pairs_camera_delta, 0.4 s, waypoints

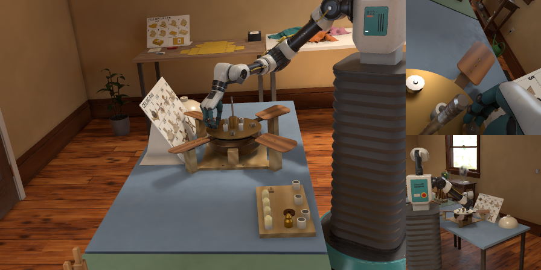R 52 -44 1762, 13 93 33, -70 33 -63, 14, tips 11 32 123, 24 58 124, 5 63 125, -10 43 56, -22 42 50. Base. Camera 1524, -9 -92 -38

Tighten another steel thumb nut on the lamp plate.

position x=+0 y=+0 z=+0 rotation rx=+0.2 ry=+0.3 rz=+0.1 grip=+3 thumb thumb_x=+1 thumb_y=-2 thumb_z=+0 index index_x=+1 index_y=+3 index_z=+0 middle middle_x=+2 middle_y=+2 middle_z=+0 ring ring_x=+0 ring_y=+0 ring_z=+0 little little_x=+0 little_y=+0 little_z=+1 | base forward=+0 left=+0 turn_left=+0.0
